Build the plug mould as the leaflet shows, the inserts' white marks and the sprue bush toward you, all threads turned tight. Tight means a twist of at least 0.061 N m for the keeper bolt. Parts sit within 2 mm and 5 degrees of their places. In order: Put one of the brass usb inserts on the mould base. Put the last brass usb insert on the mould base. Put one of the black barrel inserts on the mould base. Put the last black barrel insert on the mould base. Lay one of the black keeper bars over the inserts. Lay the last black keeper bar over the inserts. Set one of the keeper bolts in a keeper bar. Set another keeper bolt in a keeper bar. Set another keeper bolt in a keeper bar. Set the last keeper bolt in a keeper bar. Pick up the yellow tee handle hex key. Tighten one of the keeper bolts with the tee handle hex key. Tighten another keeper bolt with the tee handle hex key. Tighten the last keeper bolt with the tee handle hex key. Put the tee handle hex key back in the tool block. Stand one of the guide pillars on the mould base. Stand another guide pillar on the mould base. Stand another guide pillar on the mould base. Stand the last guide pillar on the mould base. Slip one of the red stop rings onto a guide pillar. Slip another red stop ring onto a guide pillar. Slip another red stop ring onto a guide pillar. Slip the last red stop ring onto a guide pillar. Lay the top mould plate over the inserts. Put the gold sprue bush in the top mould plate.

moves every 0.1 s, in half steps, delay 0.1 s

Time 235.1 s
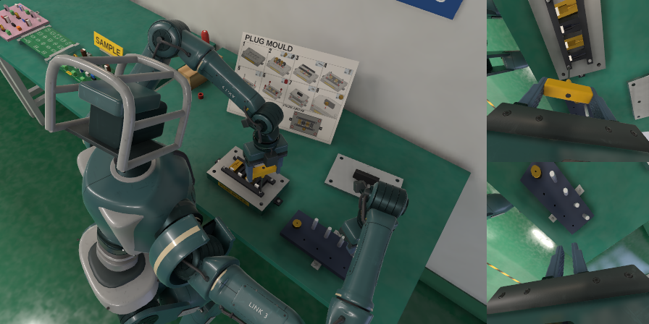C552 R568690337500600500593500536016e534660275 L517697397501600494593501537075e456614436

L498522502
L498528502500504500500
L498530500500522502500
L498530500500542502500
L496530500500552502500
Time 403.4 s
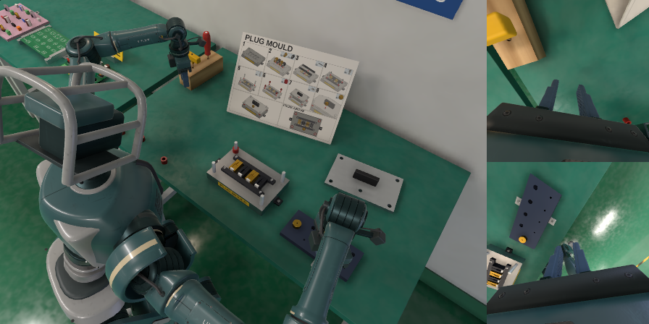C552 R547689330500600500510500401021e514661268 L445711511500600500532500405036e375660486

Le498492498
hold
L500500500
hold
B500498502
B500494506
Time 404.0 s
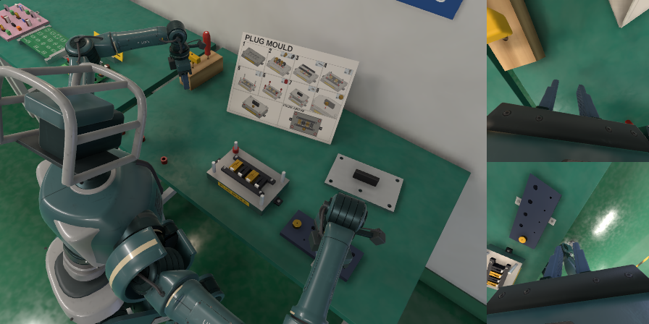C552 R547689330500600500510500401021e514661268 L444711510500600501533501405036e374659485

B500490511
B500486515
B500482519
B500479523
B501476526
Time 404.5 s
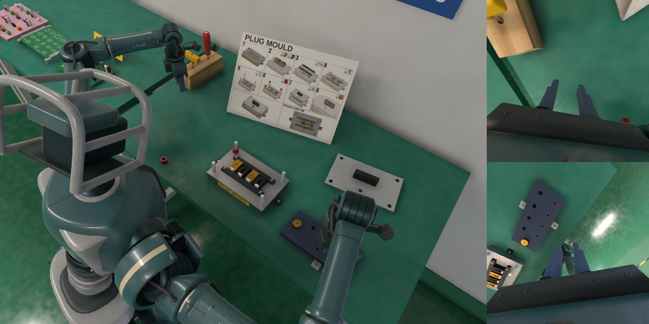C552 R554689331500600500517500401021e525661268 L440711505500600501539501408036e371659476

B501472530
B500470532
B500468534
B501466537
B501464539
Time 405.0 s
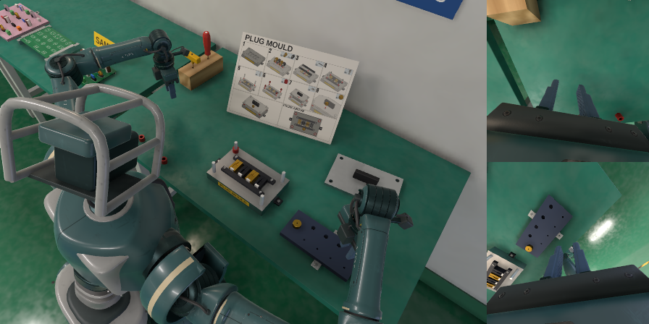C552 R566689336500600500529500404021e545661270 L431711494500600501550501413036e367659456

B501463540
B501463541
B501463541
B501463540
B501464539
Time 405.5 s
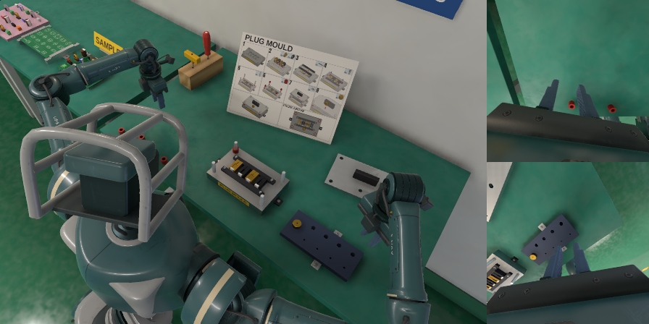C552 R581689345500600500544500410021e570661276 L422711480500600501563501422036e365659432

B500465538
B500466536
B501468534
B501472531
B500474529
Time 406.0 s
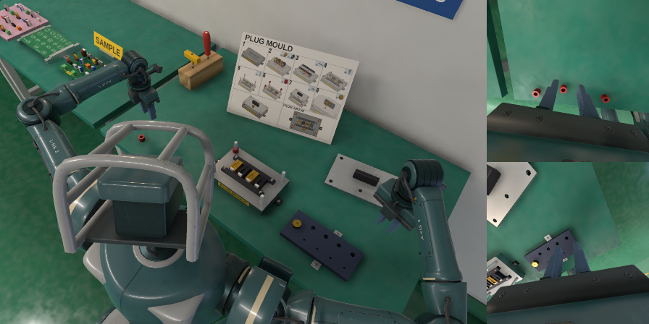C552 R592689354500600500556500417021e591661284 L417711466500600500573501432036e366659410

B500477525
B500480521
B500484517
B500487514
B500492510
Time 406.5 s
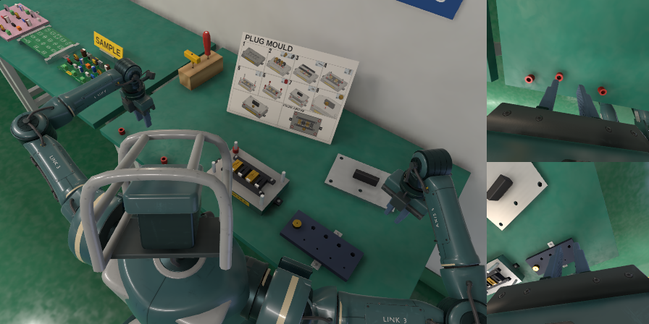C552 R598689359500600500562500421021e603661290 L414711457500600500578501438036e368659398

B500496505
hold
hold
hold
L494480501
L481464506
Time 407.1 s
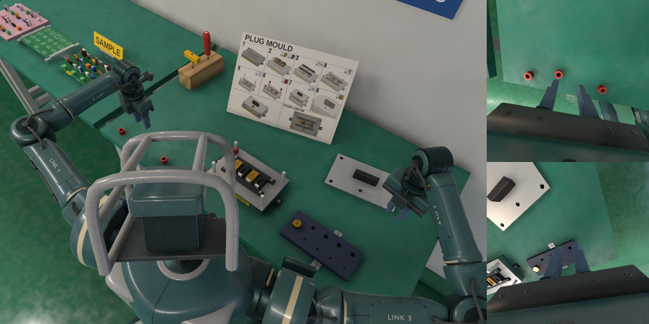C552 R598689360500600500563500422021e604661290 L414711456499600500579501438036e369659397

L450482519
L417512530
L404534535
L412542534
L433548526
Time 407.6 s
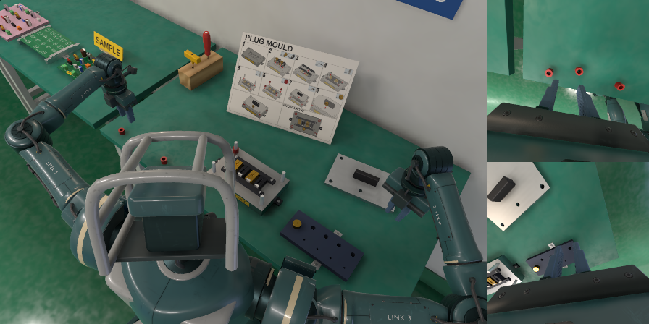C552 R598689360500600500563500422021e604661290 L395712463500600500579500438036e365663394

L458552516
L479546508
L492534503
L500518500
L502506500
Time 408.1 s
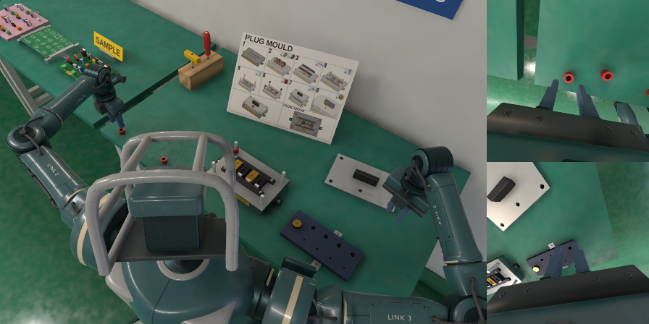C552 R598689360500600500563500422021e604661290 L387723465500600500579500438036e365666394

hold
hold
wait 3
L502522500
L504542502500500498500e504500504
L504546502e504502504
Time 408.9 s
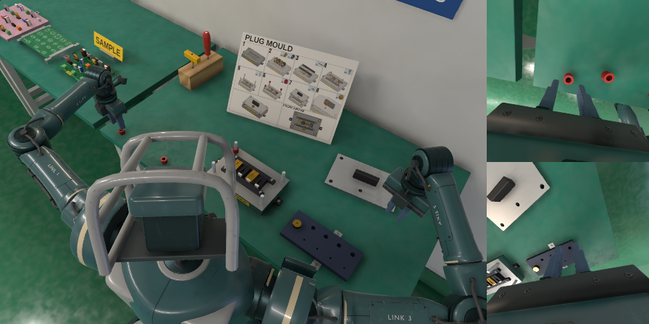C552 R598689360500600500563500422021e604661290 L387727466500600500579500438036e365666395

L502534502
L500522500
hold
hold
L500498500500500500464
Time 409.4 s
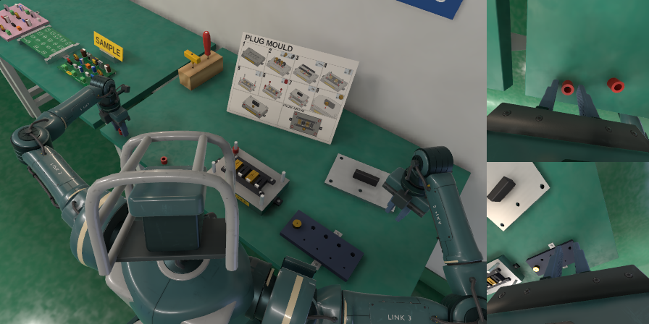C552 R598689360500600500563500422021e604661290 L388733466500600500579500438036e365667395

hold
L500500500
hold
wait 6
L500502498
hold
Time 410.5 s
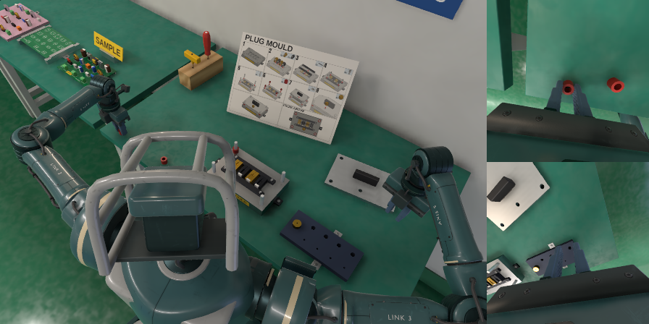C552 R598689360500600500563500422021e604661290 L388733466500600500579500438020e365667395

hold
hold
L498478498
L500452498
L511420495
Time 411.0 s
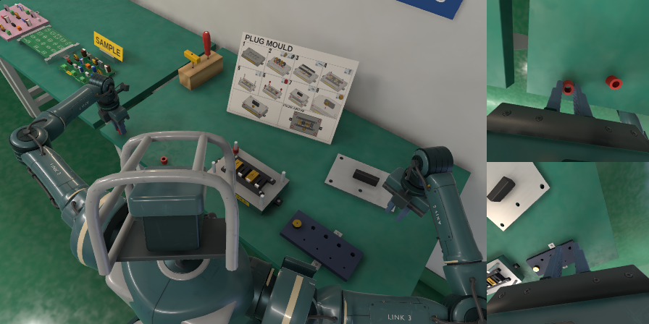C552 R598689360500600500563500422021e604661290 L388728466501600500579500438020e365666394

L523398486
L545398472
L566410462
L585434452e510472503
L600456443e513474507
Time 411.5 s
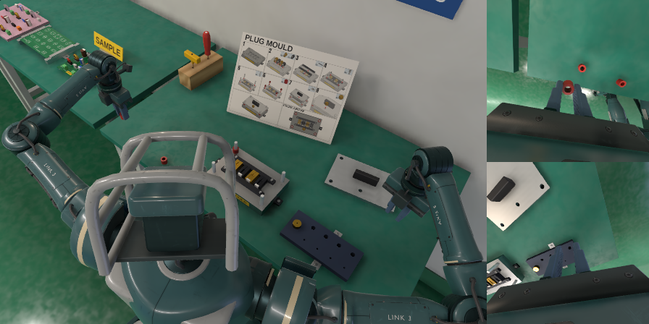C552 R598689360500600500563500422021e604661290 L403703458500600501579500438020e365660394

L604478440e517478512
L608490438498500500500
L610496438
L612496438
L610496438e548466527
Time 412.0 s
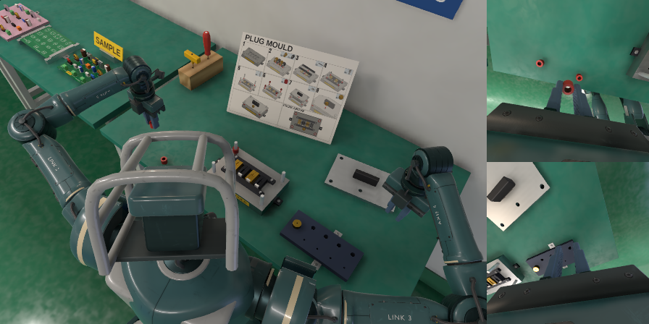C552 R598689360500600500563500422021e604661290 L433699442499600501579501438020e373653399

L610498438498500500500
L610496438
L610496438
L606496438
L598500445e578468520
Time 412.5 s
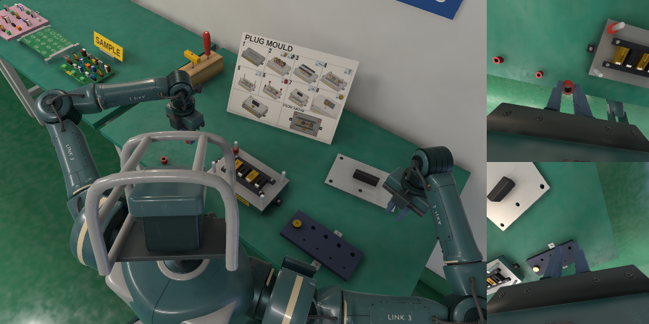C552 R598689360500600500563500422021e604661290 L463698425498600501579502438020e392644407

L578516457
L555530469
L530536485498500498500
L511532495
L502520498
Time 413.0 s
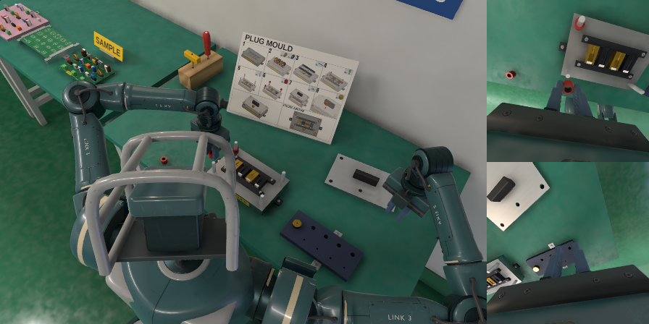C552 R598689360500600500563500422021e604661290 L476705419499600500579501438020e403643411

hold
L500500502
hold
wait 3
L500512504
L499526508498500500500
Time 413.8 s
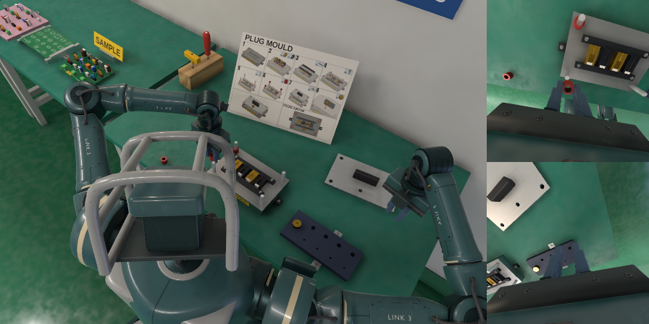C552 R598689360500600500563500422021e604661290 L476706419499600500579501438020e403644411

L499528506
L500524502
hold
hold
L500500500
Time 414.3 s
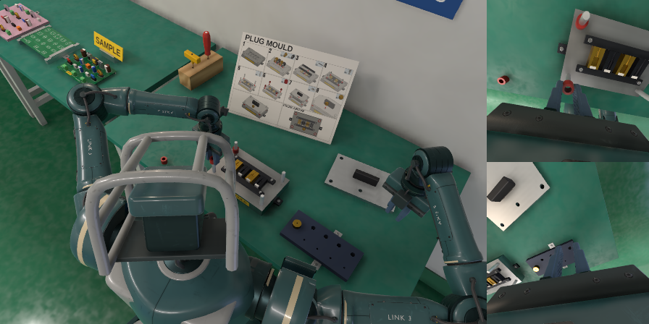C552 R598689360500600500563500422021e604661290 L476712420499600499579500438020e403646412

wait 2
L500504500
L500508500
L498510500
L498510500
L500506500
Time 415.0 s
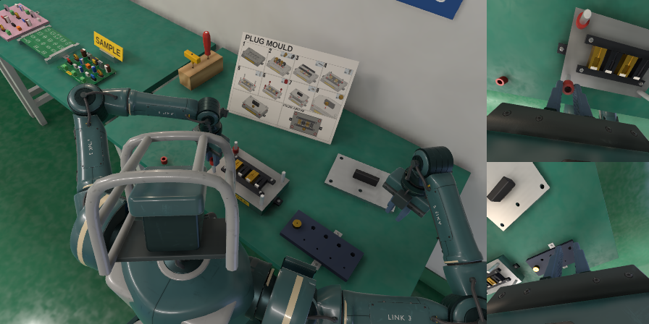C552 R598689360500600500563500422021e604661290 L476714420499600499579500438020e403647412

hold
hold
hold
L500518500
L500536500
L500542500
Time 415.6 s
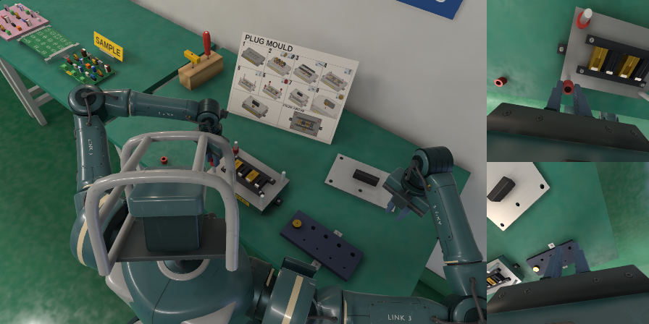C552 R598689360500600500563500422021e604661290 L476717420499600499579501438020e404649413

L500538498
L500528498e504504502
L498518500
hold
L498502500
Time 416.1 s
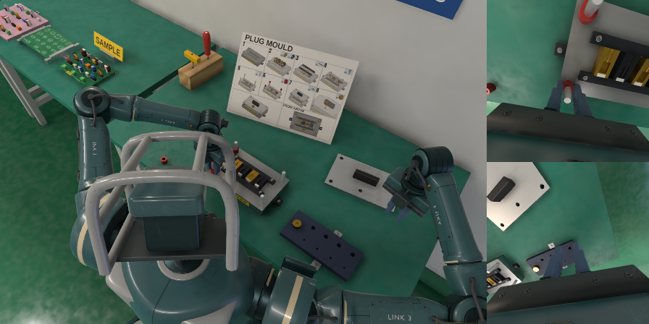C552 R598689360500600500563500422021e604661290 L476724420499600500579501438020e404651414

hold
hold
L498500500500500502510
hold
hold
hold
